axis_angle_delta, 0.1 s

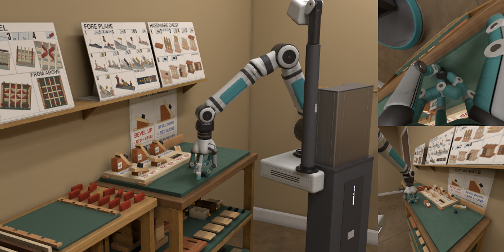R 292 420 856, 2 1 -100, 95 33 2, 21, tips 0 -16 145, 109 -35 131, 12 16 147, -11 16 146, 20 6 93. Base. Camera -1106 1687 1473, 74 -63 -22, -65 -76 0

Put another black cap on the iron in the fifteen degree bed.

position: 0.0 0.0 0.3; gripper: 0.5; thumb: 0.0 0.6 -0.3; index: 0.2 -0.1 -0.2; middle: -0.3 -0.8 -0.4; ring: 0.2 -0.4 -0.2; little: 0.0 0.0 0.0
base: 0.0 0.0 0.0
